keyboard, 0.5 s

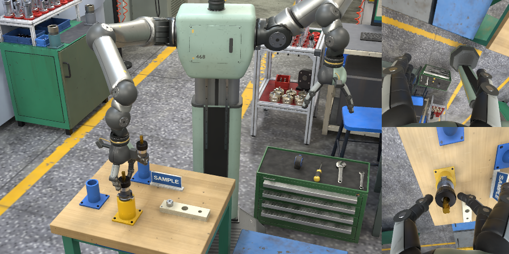R -234 933 1313, -1 100 1, 42 -1 91, 50, tips 0 -35 145, 23 102 129, 0 32 147, -23 103 129. L 451 754 1481, 0 100 0, -100 0 9, 126, tips 0 76 145, 23 -74 147, 0 -74 147, -23 -74 147. Base. Camera 1087, -1 49 87, 100 2 0

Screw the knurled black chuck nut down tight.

R> a1 r1 s1 q61
